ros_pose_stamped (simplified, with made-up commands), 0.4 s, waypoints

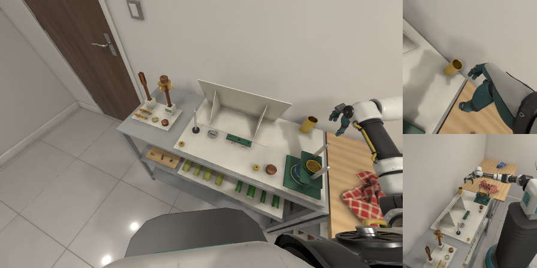R 458 -653 174, -4 -9 -100, 93 -37 0, 73, tips 14 3 124, 24 91 125, 6 90 125, -10 40 66, -21 39 59. Base. Camera 72 -16 705, 60 -6 -80, -10 -99 0
pose: {position: {x: 0.4577, y: -0.6534, z: 0.1740}, orientation: {x: 0.826, y: 0.562, z: -0.041, w: 0.027}}
gripper: {position: 0.0729}
thumb: {thumb_x: 0.0144, thumb_y: 0.0027, thumb_z: 0.1244}
index: {index_x: 0.0242, index_y: 0.0910, index_z: 0.1250}
middle: {middle_x: 0.0061, middle_y: 0.0902, middle_z: 0.1254}
ring: {ring_x: -0.0098, ring_y: 0.0404, ring_z: 0.0657}
little: {little_x: -0.0211, little_y: 0.0388, little_z: 0.0591}
base: {forward: 0.0000, left: 0.0000, turn_left: 0.000}

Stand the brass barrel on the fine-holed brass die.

pose: {position: {x: 0.4580, y: -0.6528, z: 0.1740}, orientation: {x: 0.826, y: 0.562, z: -0.040, w: 0.028}}
gripper: {position: 0.0727}
thumb: {thumb_x: 0.0145, thumb_y: 0.0028, thumb_z: 0.1244}
index: {index_x: 0.0242, index_y: 0.0908, index_z: 0.1250}
ring: {ring_x: -0.0099, ring_y: 0.0404, ring_z: 0.0659}
little: {little_x: -0.0208, little_y: 0.0388, little_z: 0.0591}
base: {forward: 0.0363, left: -0.0198, turn_left: 0.002}
